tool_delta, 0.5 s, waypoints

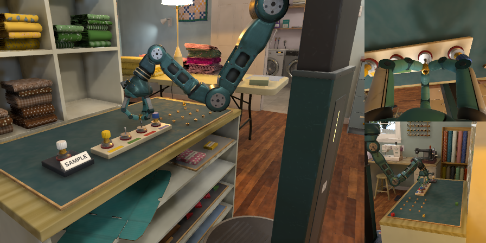R -156 289 889, 1 100 0, 95 0 30, 15, tips 0 -15 136, 14 8 136, -14 8 136. Base. Camera 1145, 0 32 95, 100 1 0

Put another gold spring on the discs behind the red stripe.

R500501505500501500485t500511493i485491489m514492489 B500500500
